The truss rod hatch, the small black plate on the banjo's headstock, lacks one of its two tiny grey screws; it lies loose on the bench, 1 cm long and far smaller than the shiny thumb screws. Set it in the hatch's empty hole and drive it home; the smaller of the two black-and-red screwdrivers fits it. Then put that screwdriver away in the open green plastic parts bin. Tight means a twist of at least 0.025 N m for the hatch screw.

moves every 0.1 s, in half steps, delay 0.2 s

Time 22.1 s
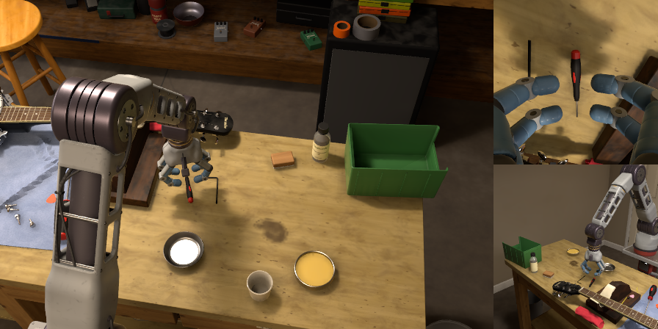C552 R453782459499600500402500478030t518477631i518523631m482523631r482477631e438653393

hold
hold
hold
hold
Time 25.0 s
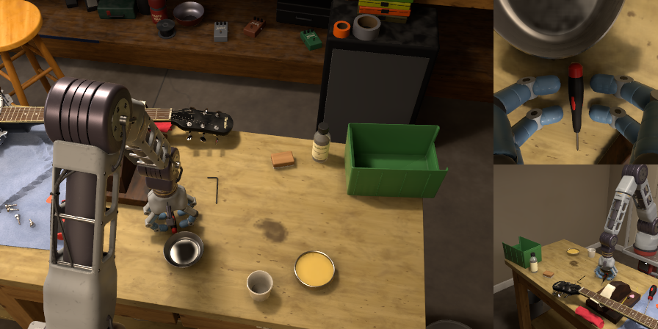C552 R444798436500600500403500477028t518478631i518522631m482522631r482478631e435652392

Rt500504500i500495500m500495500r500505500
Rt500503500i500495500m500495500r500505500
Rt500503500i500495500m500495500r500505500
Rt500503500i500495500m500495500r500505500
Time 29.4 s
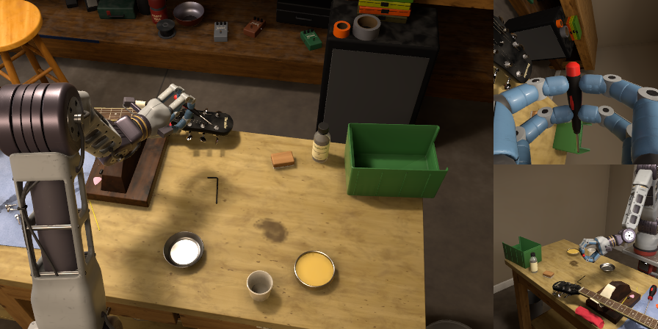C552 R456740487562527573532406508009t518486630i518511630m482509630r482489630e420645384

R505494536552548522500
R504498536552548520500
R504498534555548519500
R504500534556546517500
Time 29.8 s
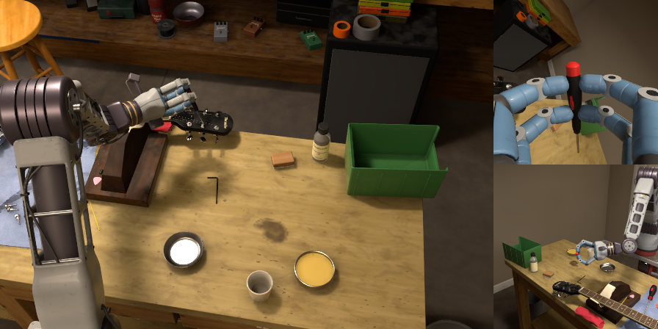C552 R457738494582515555542419460009t518486630i518511630m482509630r482489630e415655398

R504502534556546517500
R504506534554546516500
R505508532556544515500
R506514530556544515500
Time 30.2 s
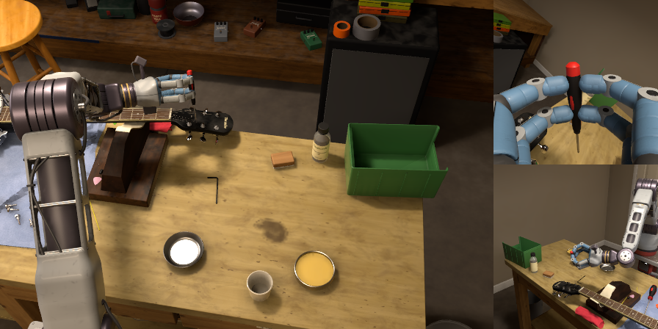C552 R459739500595511528530450419009t518486630i518511630m482509630r482489630e410668410

R508522531556544515500
R505532526547536511500
R504542519532524506500
R503534510518512503500
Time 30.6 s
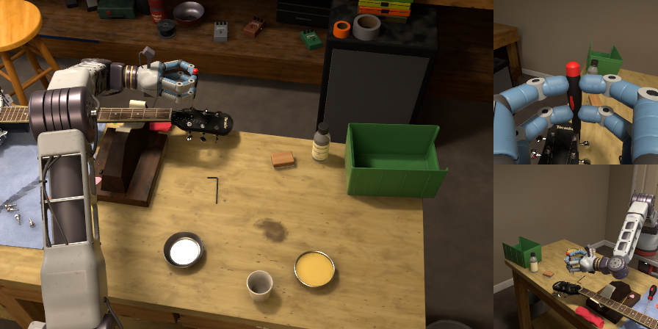C552 R460743506599516501503490401009t518486630i518511630m482509630r482489630e410684422

hold
hold
R499500502500500500500
hold
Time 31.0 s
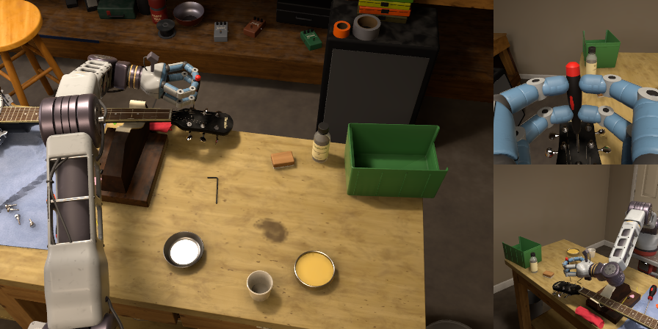C552 R460748507598519495495501400009t518486630i518511630m482509630r482489630e410694427

R500500500
R501500498502492501500
R500500500504478500500
R501500498507462498500
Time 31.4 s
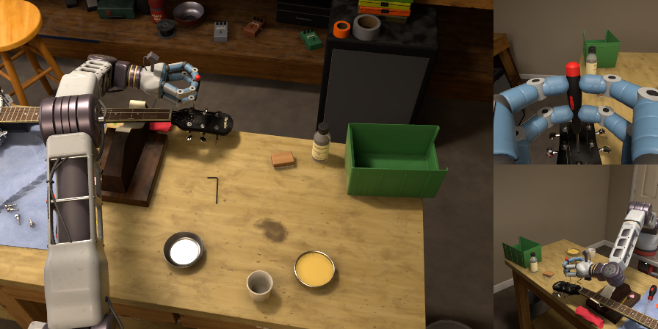C552 R460748507598519495495501400009t518486630i518511630m482509630r482489630e410694427

R501502498511446500500
R501502498513436501500
R500504496511434500500
R501506496511436500500
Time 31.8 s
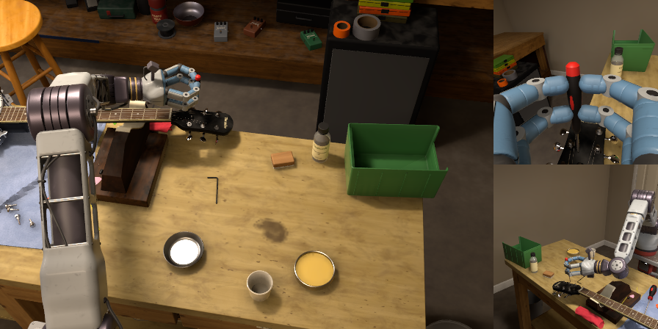C552 R460748508594517528527508404009t518486630i518511630m482509630r482489630e411680420

R501506498513436501500t501517487i500474479m499477484
R501506498511442500500
R501504498506454500500
R500502500504472500500
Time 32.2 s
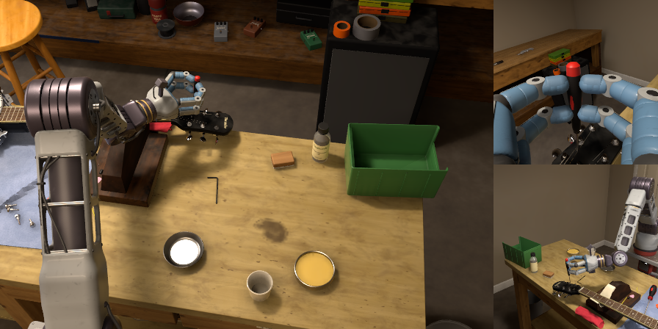C552 R460749509571512569568515428009t519486630i518512630m482509630r482489631e417667410

R499500502502488501500
hold
R502498501
hold
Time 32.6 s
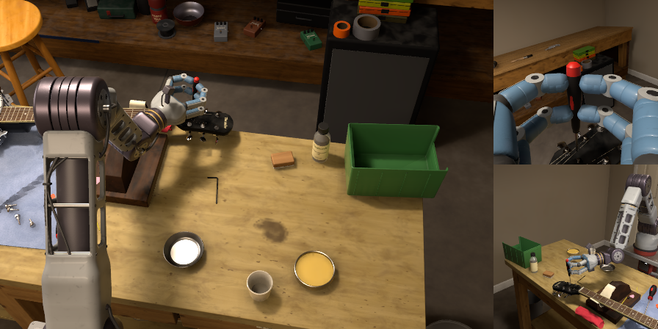C552 R459750509558510581579517441010t520486629i518512630m482509631r482489631e423664407

hold
R501500498504486500500
R501500496507470498500
R505500498509454499500
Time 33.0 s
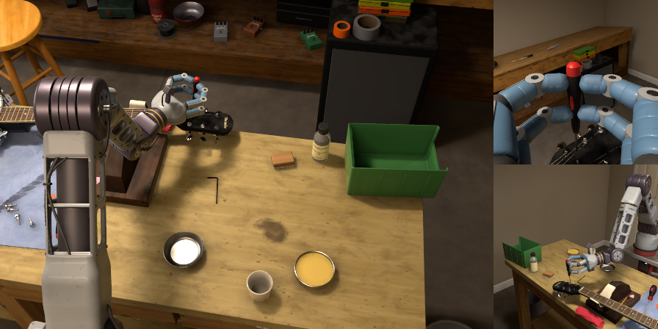C552 R459750509558510581579517441010t520486629i518512630m482509631r482489631e423664407

R504502501511442500500
R504504501513434501500
R502506501513432501500
R502504501513432499500
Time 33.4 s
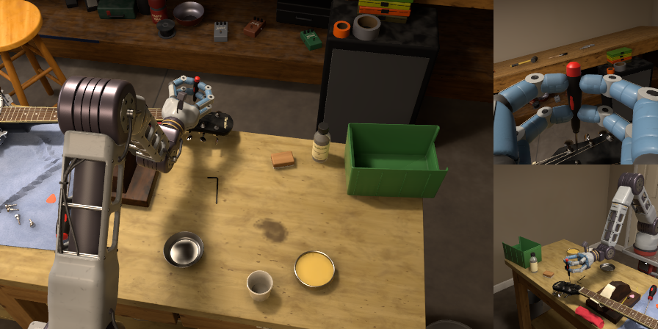C552 R459749510531504595593519469010t520486629i518512630m482509631r482489631e434663406

R502504501513434499500
R502502501511446500500
R503502499506460500500
R500500500504476500500
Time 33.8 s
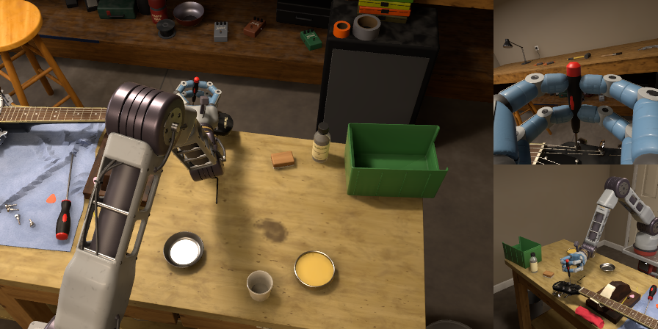C552 R458750510479494598596519522010t520486629i518512630m482509631r482489631e452669407

R502500501
hold
hold
hold
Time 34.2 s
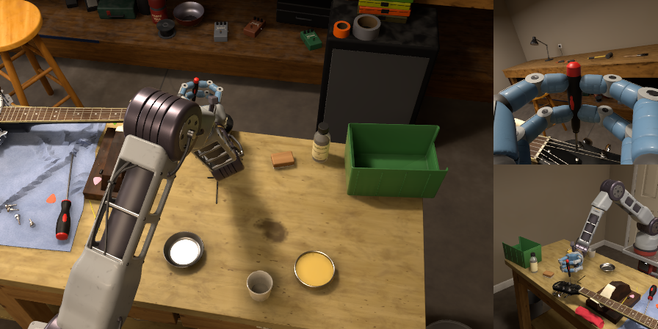C552 R457750510465492593592518536010t520486629i518512630m482509631r482489631e459674407

hold
R501500498503486499500
R501500498504472500500
R502502501509454499500
R501502503513440501500
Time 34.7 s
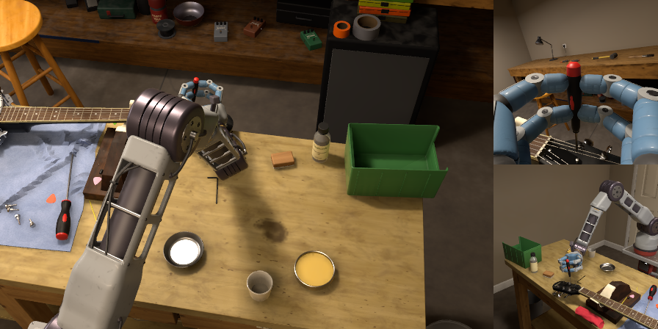C552 R457750510459491591589517542010t520486629i518512630m482509631r482489631e460675407

R503504503513434501500t498517488i501474479m501478484r501525481
R501502503513434499500
R501504503513436499500
R501504503511440500500
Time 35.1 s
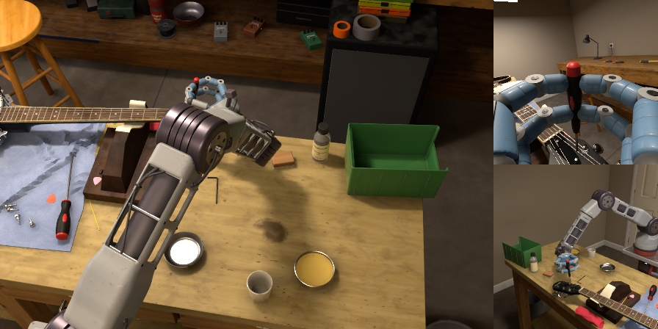C552 R456750509425485565563512576010t519486629i518512630m482509631r482489631e470688412

R501502503509450499500
R499502502509462499500
R499500502506478500500
hold
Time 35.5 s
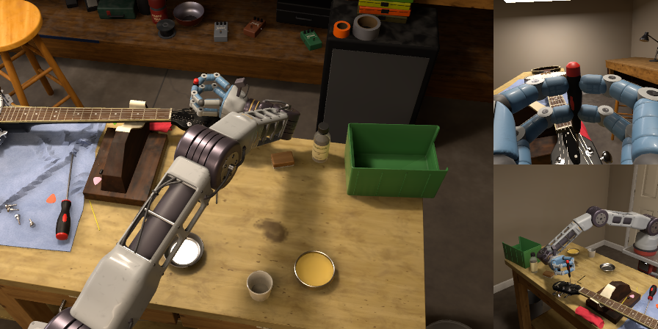C552 R456751508406482528528505596009t518486630i518511630m482509631r482489630e475712419

hold
hold
R499502497
R498506493
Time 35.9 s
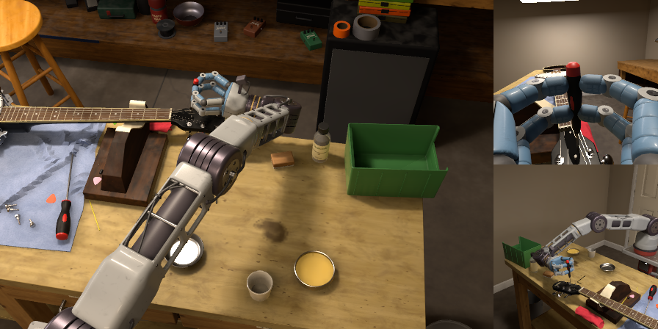C552 R456751508404482522521504598009t518486630i518511630m482509631r482489630e475720421

hold
hold
hold
R500504500
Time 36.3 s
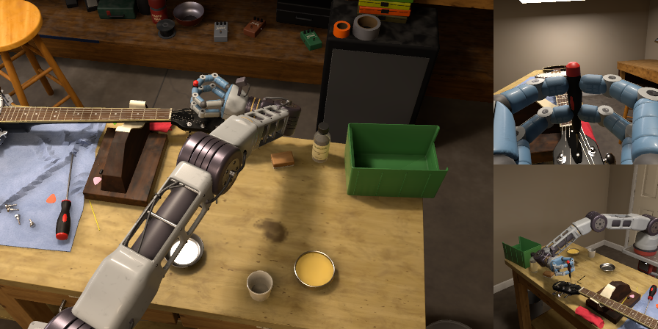C552 R456752507404482522522504598009t518486630i518511630m482509631r482489630e475719421

R498508499
R497508501
R497508501
hold
R498508499
